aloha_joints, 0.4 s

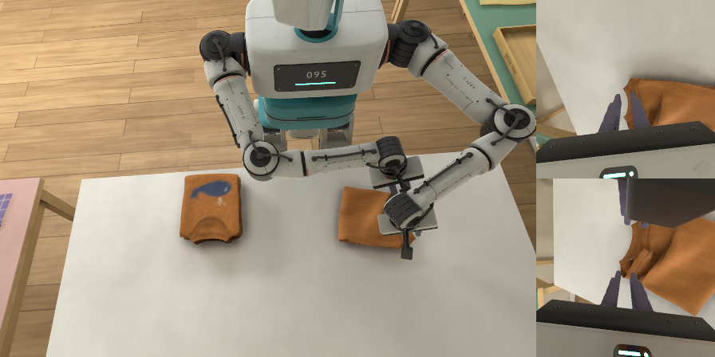R joints 77 -15 -88 80 72 -70 93, 341 262 67, 4 39 -92, 5 -92 -39, 21. L joints 89 37 -99 96 80 -102 -119, 462 265 68, -6 39 -92, 1 -92 -39, 22. Torso joints 317. Base. Camera 716 -94 1006, -42 -4 -90, 2 100 -5
[1.555, 0.639, -1.724, 1.679, 1.391, -1.785, -2.079, 0.17, 1.340, -0.270, -1.540, 1.390, 1.263, -1.225, 1.615, 0.17, 0.317, 0.000, 0.000, 0.000]

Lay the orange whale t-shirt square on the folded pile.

[1.587, 0.636, -1.641, 1.694, 1.481, -1.798, -2.068, 0.28, 1.424, -0.253, -1.491, 1.444, 1.334, -1.377, 1.646, 0.28, 0.317, 0.000, 0.000, 0.000]
